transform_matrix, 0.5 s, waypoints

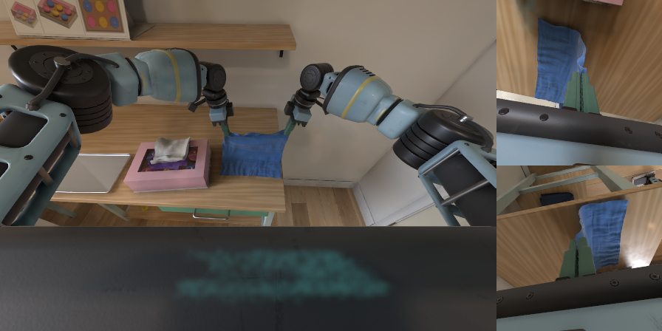R 585 -150 151, 1 23 -97, -100 1 -1, 2. L 584 83 149, 0 -13 -99, 100 0 0, 2. Base. Head 0 52. Camera 90 0 573, 62 0 -79, 0 -100 0
right matrix: -0.007 -1.000 0.010 0.585 -0.974 0.009 0.225 -0.150 -0.226 -0.008 -0.974 0.151; gripper: 0.002
left matrix: -0.001 1.000 -0.003 0.584 0.992 0.001 -0.127 0.083 -0.127 -0.003 -0.992 0.149; gripper: 0.002
base: 0.000 0.000 0.000
head: 0.000 0.908

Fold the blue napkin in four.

right matrix: -0.007 -1.000 0.010 0.606 -0.976 0.009 0.217 -0.149 -0.217 -0.008 -0.976 0.133; gripper: 0.000
left matrix: -0.002 1.000 -0.004 0.605 0.993 0.002 -0.117 0.084 -0.117 -0.004 -0.993 0.131; gripper: 0.000
head: -0.001 0.908
